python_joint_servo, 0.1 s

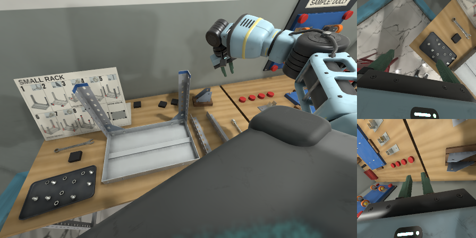R joints 116 57 -104 70 70 -100 39, 518 -583 232, -13 -49 -86, 44 75 -49, 24. L joints 111 86 -87 127 78 -84 -124, 407 419 242, 34 8 -94, 25 -97 1, 110. Torso joints 478. Base. Head -32 49. Camera 129 -41 577, 56 -35 -75, -53 -85 0
right.servo_j([2.033, 0.993, -1.817, 1.214, 1.221, -1.750, 0.673])
right.gripper.move(0.024)
left.servo_j([1.930, 1.500, -1.513, 2.221, 1.362, -1.466, -2.159])
left.gripper.move(0.110)
torso.move(0.478)
base.move(0.000, 0.000, 0.000)
head.move(-0.560, 0.850)

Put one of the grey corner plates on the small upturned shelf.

right.servo_j([1.975, 0.957, -1.763, 1.158, 1.240, -1.736, 0.981])
